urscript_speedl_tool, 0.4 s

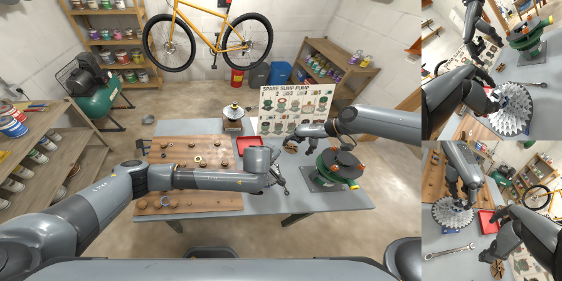R 357 499 377, 1 100 0, -80 1 61, 50, tips 16 1 124, 28 91 125, 6 44 75, -13 40 66. L 231 537 321, 10 99 12, -67 16 -72, 20, tips 15 -23 123, 26 -74 125, 6 -45 64, -14 -43 57. Base. Head 0 50. Camera 707, 0 77 64, 100 0 0

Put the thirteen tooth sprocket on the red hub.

speedl(in_tool([0.000, 0.000, 0.000, 0.00, 0.00, 0.00]), a=5) # right
rq_move(123) # right
set_thumb([0.000, 0.000, 0.000]) # right
set_index([0.000, 0.000, 0.000]) # right
set_middle([0.000, 0.000, 0.000]) # right
set_ring([0.000, 0.000, 0.000]) # right
speedl(in_tool([-0.002, 0.011, 0.024, -0.02, 0.31, -0.13]), a=5) # left
rq_move(243) # left
set_thumb([0.000, 0.000, 0.000]) # left
set_index([0.000, 0.000, 0.000]) # left
set_middle([0.000, 0.000, 0.000]) # left
set_ring([0.000, 0.000, 0.000]) # left
set_base([0.000, 0.000, 0.000])
set_head([0.00, 0.00])
